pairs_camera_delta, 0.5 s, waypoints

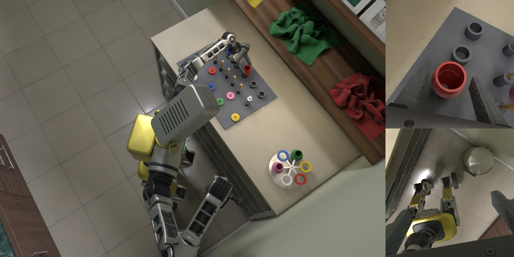R 86 258 1174, -1 32 95, -24 92 -32, 110. L 309 -355 1781, 54 65 53, -63 73 -26, 57. Base. Camera 1666, 1 -32 -95

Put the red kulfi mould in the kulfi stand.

R: position x=-1 y=+0 z=+0 | L: position x=+4 y=+5 z=+4 grip=-31
